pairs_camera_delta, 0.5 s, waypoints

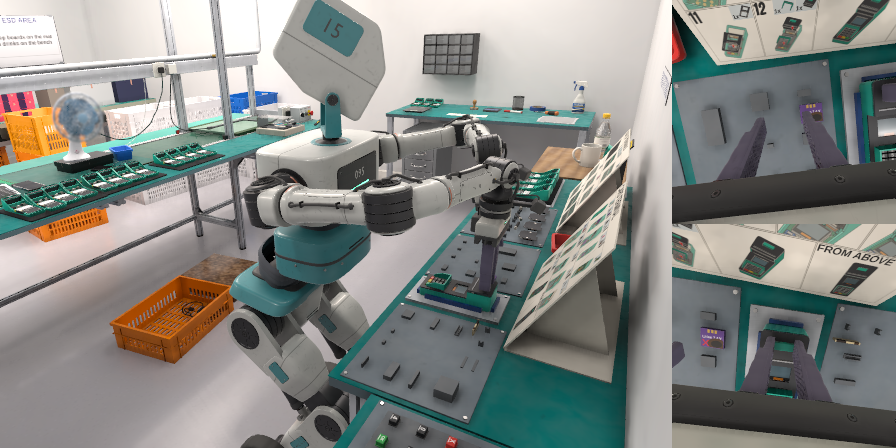R 346 132 1067, 3 92 39, -51 35 -79, 27. L 413 58 1207, 18 94 30, -51 35 -79, 52. Base. Camera 1361, -3 -92 -39

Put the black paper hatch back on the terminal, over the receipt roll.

R: position x=+0 y=+11 z=+4 grip=-26 | L: rotation rx=+0.0 ry=+0.0 rz=-0.1 | base forward=+0 left=+0 turn_left=+0.0
